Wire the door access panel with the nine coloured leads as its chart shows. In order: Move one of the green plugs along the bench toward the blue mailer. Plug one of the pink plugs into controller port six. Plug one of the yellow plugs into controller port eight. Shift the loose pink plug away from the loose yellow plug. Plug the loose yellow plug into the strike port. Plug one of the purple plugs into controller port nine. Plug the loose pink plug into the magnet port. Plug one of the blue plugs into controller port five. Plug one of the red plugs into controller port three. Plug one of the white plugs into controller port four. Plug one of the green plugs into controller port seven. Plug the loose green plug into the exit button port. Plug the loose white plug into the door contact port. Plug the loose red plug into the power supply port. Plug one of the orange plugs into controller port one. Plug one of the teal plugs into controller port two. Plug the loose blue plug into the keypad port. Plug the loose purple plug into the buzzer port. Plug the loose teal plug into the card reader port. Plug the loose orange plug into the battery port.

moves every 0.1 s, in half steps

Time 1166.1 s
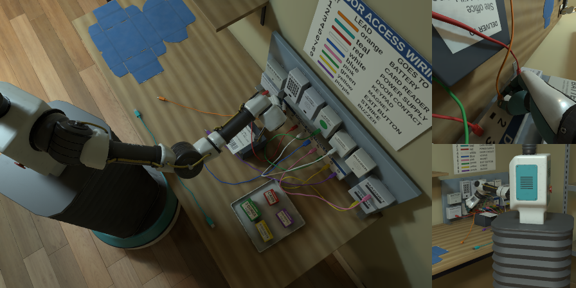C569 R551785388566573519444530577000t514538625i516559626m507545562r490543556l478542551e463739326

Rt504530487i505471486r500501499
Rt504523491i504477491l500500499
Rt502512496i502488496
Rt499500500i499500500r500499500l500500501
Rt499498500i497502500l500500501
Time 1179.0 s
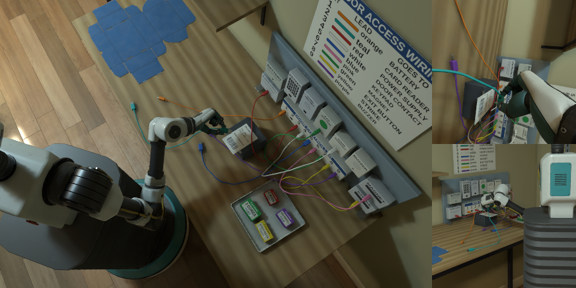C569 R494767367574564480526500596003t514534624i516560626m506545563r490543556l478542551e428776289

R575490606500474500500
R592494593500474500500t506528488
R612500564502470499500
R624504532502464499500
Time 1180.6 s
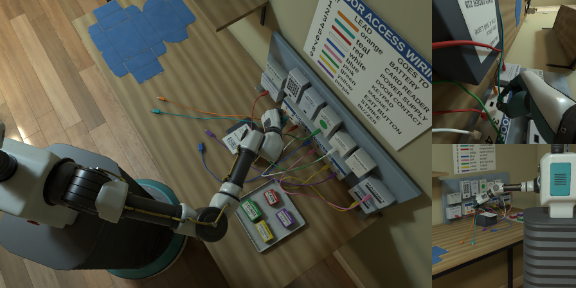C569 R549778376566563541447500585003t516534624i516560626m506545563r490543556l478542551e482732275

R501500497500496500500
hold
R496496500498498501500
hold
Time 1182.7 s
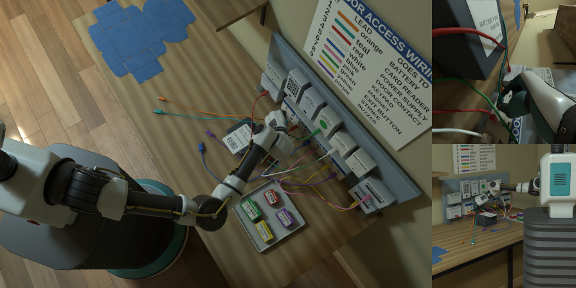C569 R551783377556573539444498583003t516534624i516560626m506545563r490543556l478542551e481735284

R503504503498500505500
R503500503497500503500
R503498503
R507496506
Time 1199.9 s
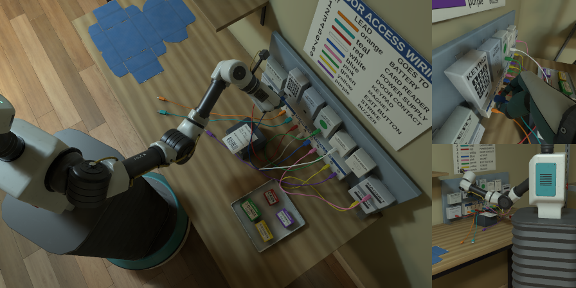C569 R545755386548582531554500416004t517533624i516560625m507545562r489543555l478542551e455748340

hold
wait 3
R495496498
R494496496
hold
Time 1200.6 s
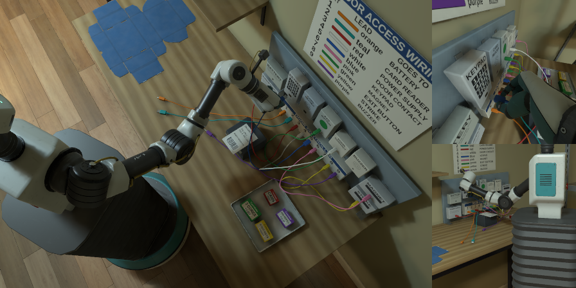C569 R544755385548582531554500416004t517533624i516560625m507545562r489543555l478542551e455748340

hold
hold
R502496499497502499500
R504496500496502500500
R505496502494502500500
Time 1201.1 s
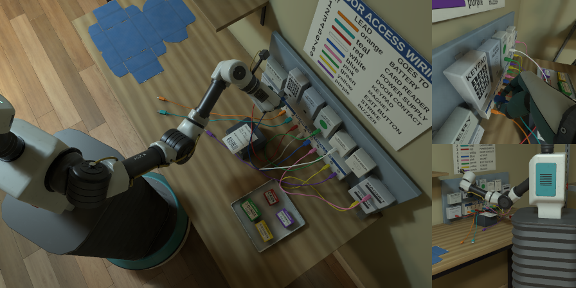C569 R545755385549582529553498415004t517533624i516560625m507545562r489543555l478542551e455747341

R503498501
R503496501496502500500
R503496501
R503494503
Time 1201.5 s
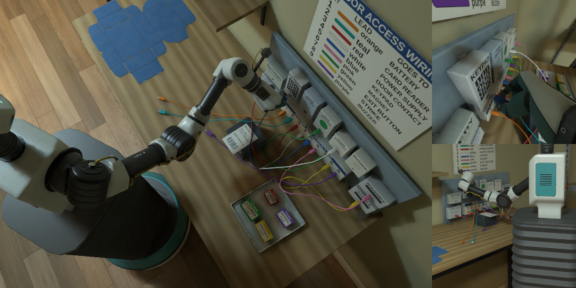C569 R546755386549583526552496415004t517533624i516560625m507545562r489543555l478542551e456745342

R503498503
R506496504
R506496504
R506494504503502501500
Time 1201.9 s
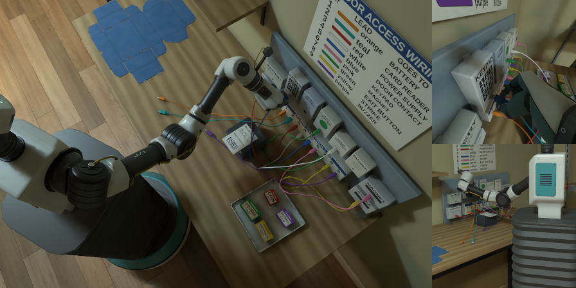C569 R548755387549583526552496415004t517533624i516560625m507545562r489543555l478542551e456744343

R504494505503504501500
R504496505503504501500t501513496i502485495
R505496507503504501500t502516495i503483494
R505498507t503518494i504480492
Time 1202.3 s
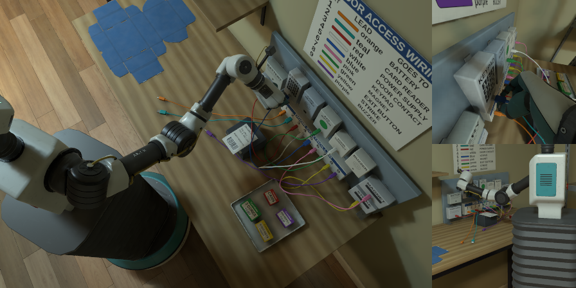C569 R549755387548584526550498413004t515534624i516560625m507545562r489543555l478542551e457741345

Rt504521492i504477490
Rt504523491i504475489
R499496503502500499500t504525490i502472486
R500494504t504525490i499471486
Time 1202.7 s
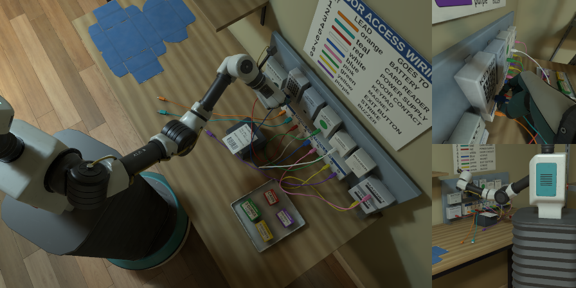C569 R549755388548584526549498413003t515535624i519560626m507545562r489543555l478542551e457740345

Rt506525490i503472486
Rt507523491i504475489
Rt507526489i505473487
R498496501t508532485i507468483
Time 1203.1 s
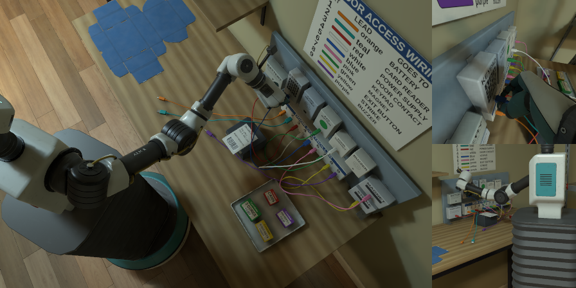C569 R549755388548584526549499413003t515534624i516560625m507545562r489543555l478542551e457740345

R501496504503504501500t507533484i507467482
R503496507
R506498510503506501500t508533484
R507498512503506501500
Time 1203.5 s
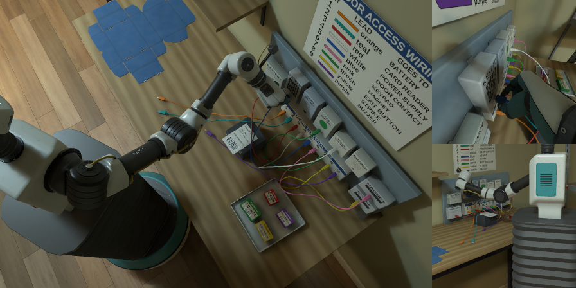C569 R550755389548584525547500412003t514535624i516560625m507545562r489543555l478542551e458738347

R509498513505506502500
R510500515505504502500
R511500517504504500500
R511500517504502500500t506532484
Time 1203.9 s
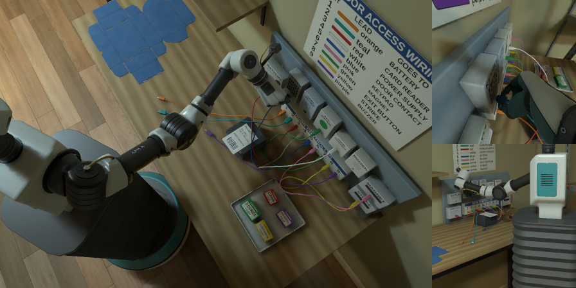C569 R550755389548584525542502409002t512536623i515561625m507545562r489543555l478542551e459734349

hold
hold
hold
hold
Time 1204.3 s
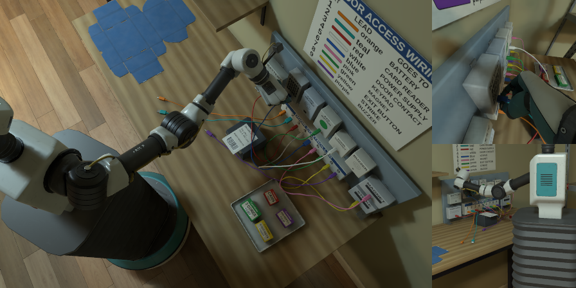C569 R551755390548584525542504409001t510537622i515562625m507545562r489543555l478542551e459733350

R500498506
R499496503t510530486
R497496497
R495496493500500500500
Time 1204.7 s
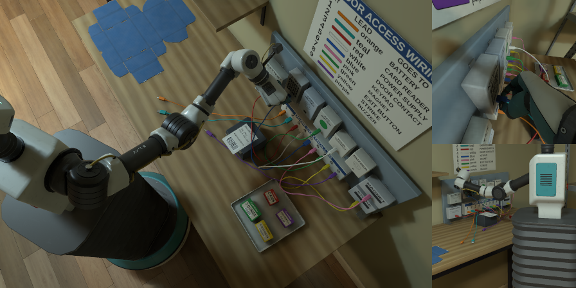C569 R551755389548584526542504409002t512536623i516561625m507545562r489543555l478542551e459735349

hold
R497494497
Rt507526489i505472487
Rt506518493i503480492m500501499l500500499
Rt506514495i502484494
R497494497t506515495
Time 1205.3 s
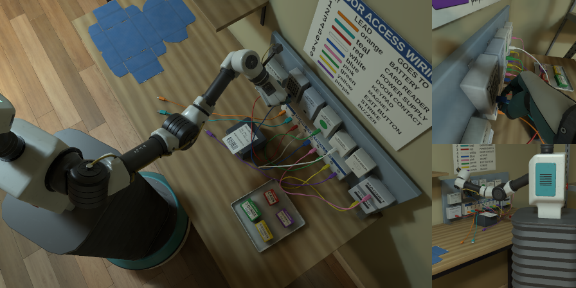C569 R551755389548584526542504409004t512534623i516560625m507546561r489543555l478542550e459735348

R494494496t506519494i503481493m500500501l501500501
Rt506523491i504477491
Rt507527489i505475489
Rt507530487i506472487
Rt507533484i506469484
Rt508535483i507468483
Rt506527489i505475489
Rt502509497i501491497
Rt500499500i500501500
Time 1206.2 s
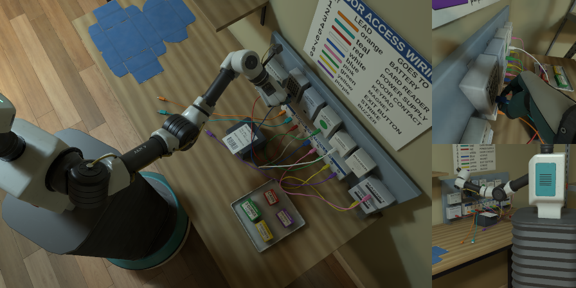C569 R551755389548584526542504409004t512534624i516560625m507546562r489543555l478542551e459736348

Rt500497500i500503500
Rt500496500i499504500
hold
hold
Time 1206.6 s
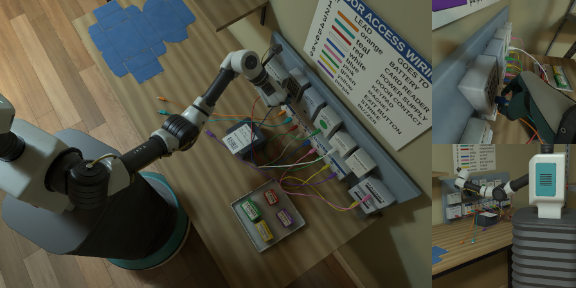C569 R550755388548584525542504409010t512529624i515564625m507546562r489543555l478542551e459736348

Rt501499500i500501500m500500503r500499502l500499501
R496494500t502499500m500498506r500498506l501498505
R488480496i500501500m500498508r500498504l500498504
R477464492500498500500t502499501m500499504r500498507l501498506
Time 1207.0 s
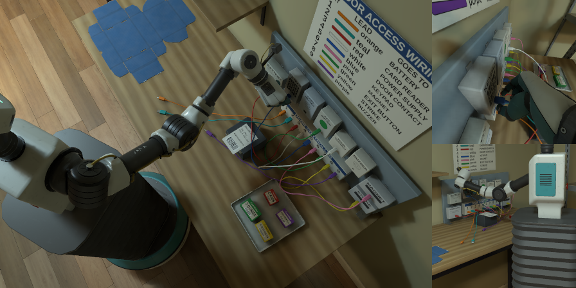C569 R549753388548584526542504409011t514528624i515565625m507543569r490541560l478540555e459736348

R459454484500492500500m500500502
R439456476498484501500t501500500i500499500m499500505r500499505l501499504
R423468474496472501500m499500502
R416482472496460500500t500501500m500500502
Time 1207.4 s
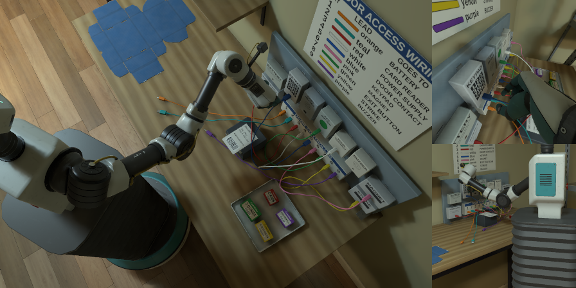C569 R537746384543585531554503416011t515528624i515565626m506543572r490540566l479539559e455745343

R409494471494450500500m500500502
R403502471493444503500m500500502
R402506474491440504500
R405512477489440504500
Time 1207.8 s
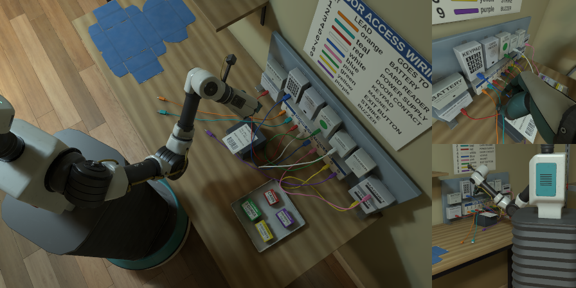C569 R518747379528587541583500444010t515529625i515565625m506543574r490540566l479539559e448760330

R412516483487440505500
R418516487484442508500
R420520488481442507500
R423524489481442505500
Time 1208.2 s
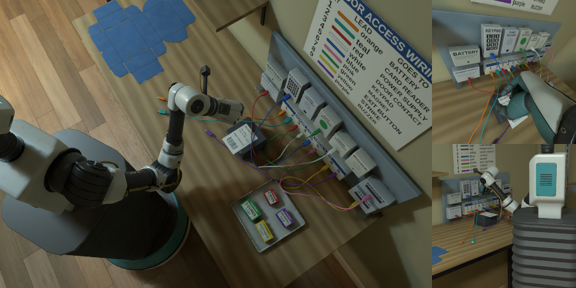C569 R501752376508592537598499481010t515529625i515565625m506543574r490540566l479539559e442767320

R425530490480442503500
R428536491479444502500
R434546491478444498500
R440554493477444496500
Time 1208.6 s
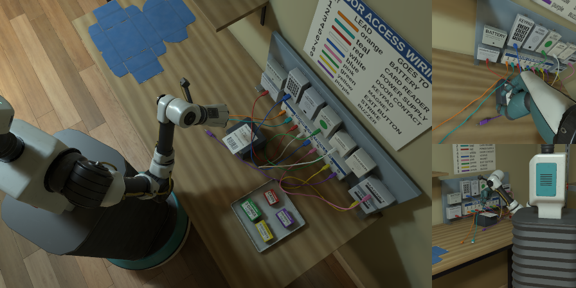C569 R487760373496597524598499520010t515529625i515565625m506543574r490540566l479539559e434772313

R448566494476444494500
R455576496477444492500
R469584497479452491500
R482588503481464490500
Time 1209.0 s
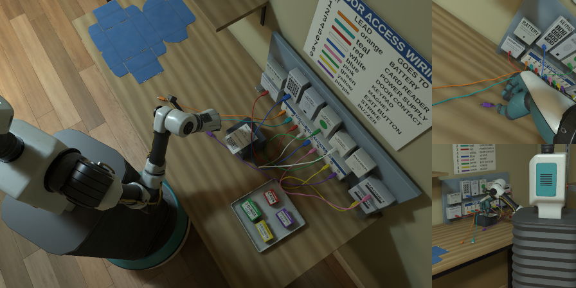C569 R479777371496600507584500554010t515529625i515565625m506543574r490540566l479539559e424776305

R494580507488476492500
R500564506493488494500
R504546505497494497500
R503532503
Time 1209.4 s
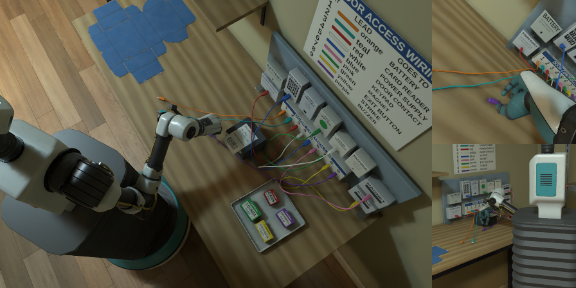C569 R480789372499600501579500561010t515529625i515565625m506543574r490540566l479539559e419777300

R503516501
hold
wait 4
R497498503
hold
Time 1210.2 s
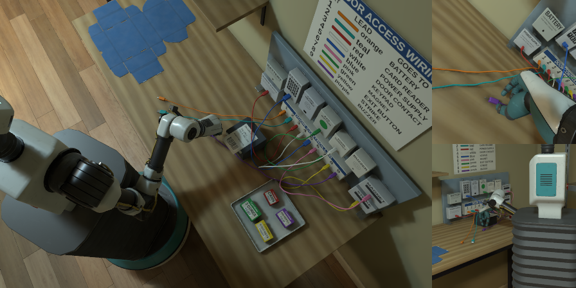C569 R480791372499600501579500561010t515529625i515565625m506543574r490540566l479539559e419777299

R499498503
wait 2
R498498501
R496504501
R496512500
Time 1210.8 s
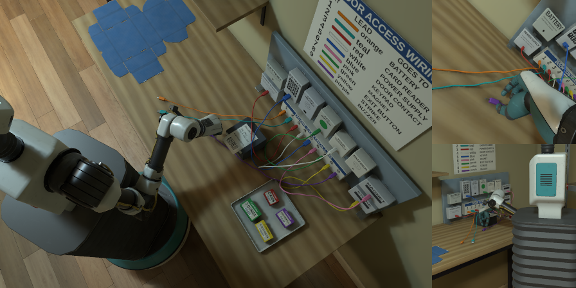C569 R480791373499600502579500561010t515529625i515565625m506543574r490540566l479539559e419777299

R496520500
R497522499
R498522501
R498518501
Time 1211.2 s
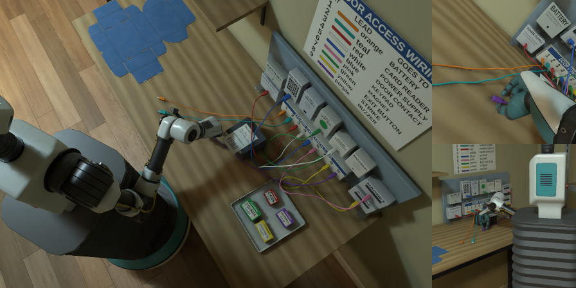C569 R480796373499600501579500561010t515529625i515565625m506543574r490540566l479539559e417777297

R498512501
R498506501
hold
hold
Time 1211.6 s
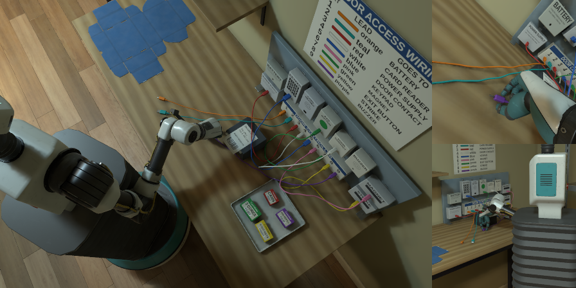C569 R480798373499600502579500561010t515529625i515565625m506543574r490540566l479539559e417777297

Rt500506500i500495500
hold
Ri500494500
Rt500505500i501494500
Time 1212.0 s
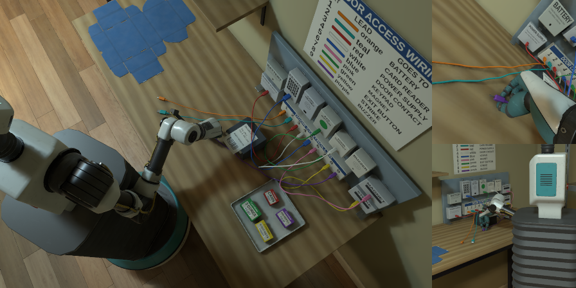C569 R480798373499600502579500561003t515534625i515561626m506543574r490540566l479539559e417777297

Rt500505500i501494500
Rt500504498i501495498
Rt501510496i502489496m500500498r500501498l500501498
Rt502517494i503483493m500500497r500500497l501500497
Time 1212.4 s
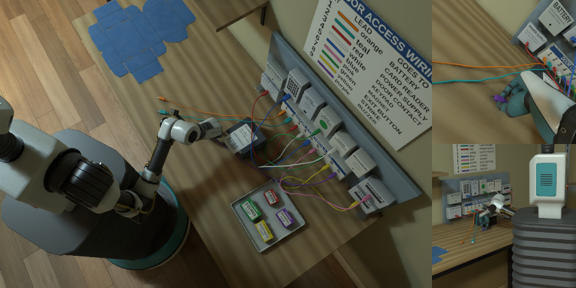C569 R480798373499600502579500561001t515535624i516559626m506543573r490540565l479539558e417777297

Rt502518493i503483493
Rt502517494i503483493m500500497r500500497l501501497
Rm500500497r500500497l501501497
Rm500500497
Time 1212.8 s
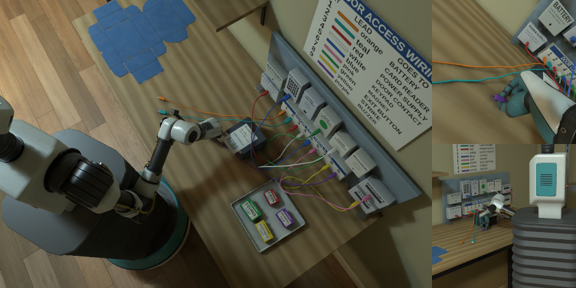C569 R480798373499600502579500561000t515536624i517558625m506544569r490540561l479540555e417777297

Rm500500497r500501497l500500498
hold
R492498497m500500497r500501497l500500498
R482494488
R471492470500498500500m500500497r500501498l500501498
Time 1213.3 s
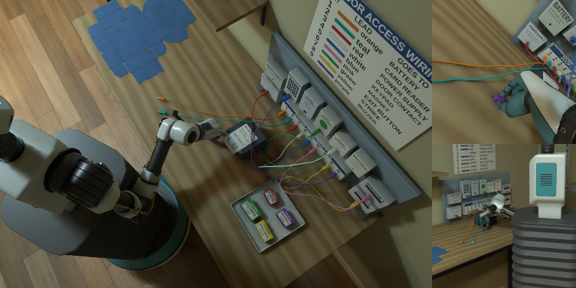C569 R479798372499600501579500561000t515536624i517558625m506544566r490541558l479540552e415778296

R465490454500496500500
R464496439503492501500
R463502426506486504500m500501499r500501499l500501500
R471504436515486511500
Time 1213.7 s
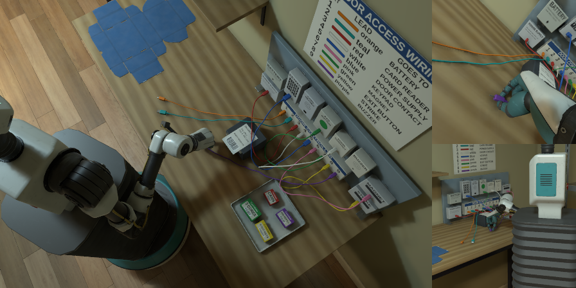C569 R472798360498600503576499565000t515536624i517558625m506544564r490542557l478541551e413776280

R487502462526492524500
R501502485534498534500
R505502496538500537500
R504502499537500535500
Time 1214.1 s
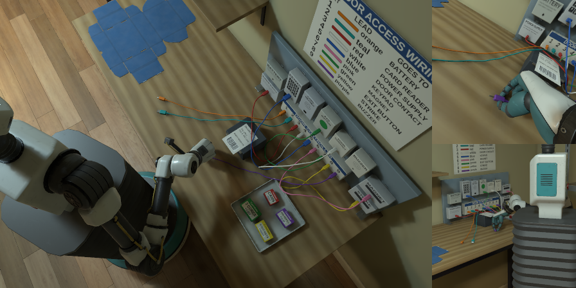C569 R470798355479595524573499568000t515536624i517558625m506545563r490543556l478542551e435760251

R502502499531500531500
R502502499524500523500t504517494
R503502501517502517500
R503502501513502510500
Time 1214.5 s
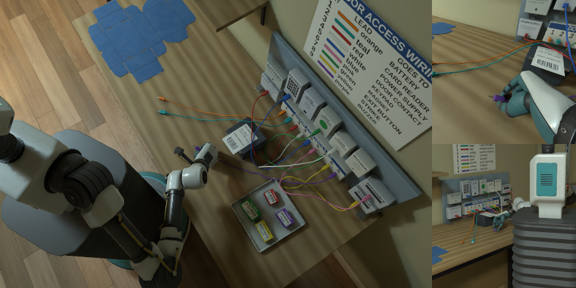C569 R470798355463584540573500568000t516536624i517559625m506545563r490543556l478542551e449744242

hold
hold
R500500504500500500500
hold
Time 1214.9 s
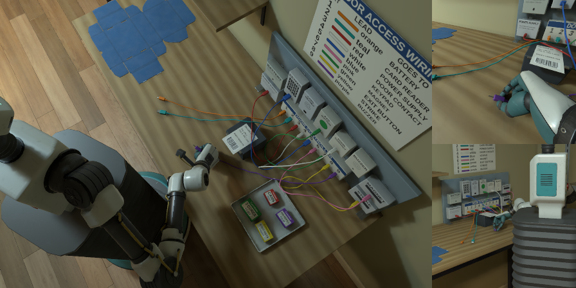C569 R470798355461582542574500568000t516536624i517558625m506545563r490543556l478542551e449743242

hold
Rt502513495i501486495
R499500503t501505499i500495499
Rt500499500i500501500
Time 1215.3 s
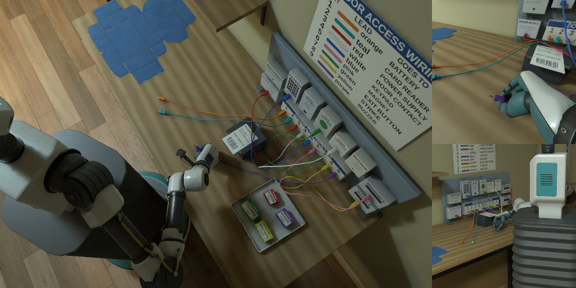C569 R470798355461582542574500568001t516536624i516559626m506545563r490543556l478542551e449743242

Rt500497500i501503500
Rt500496500i500504500
hold
hold
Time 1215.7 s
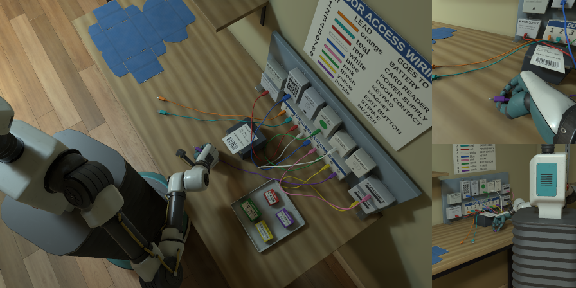C569 R470798355461582542574500568006t517533624i517563626m506545563r490543556l478542551e449744242

Rt500498500
R499500503500498500500
R500502504500486500500i500500499
R501504508500472500500
R501504508500476500500t499499500
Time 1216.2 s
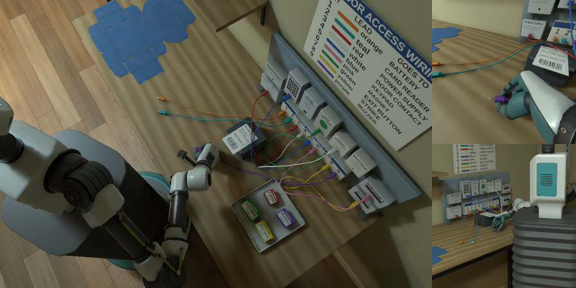C569 R470799355458582539567500574007t517531624i517563625m506545563r490543556l478542551e453741243

hold
Rt497503499i499499499m500499511r500498510l501498508
Rt498510498i500493498m500499508r500498507l501498506
Rt499516495i501487496m500500503r500499503l501499503
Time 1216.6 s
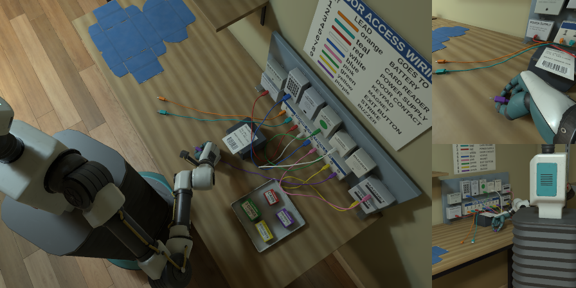C569 R470799356456582537563500577005t518532624i516561624m506543571r490541563l479540557e456739244

Rt499515495i502488496m500500497r500500497l500500498
Ri502489497
Rt499512496m500500497r500500497l500501498
R498500501i501489496m500500497r500501497l501501498
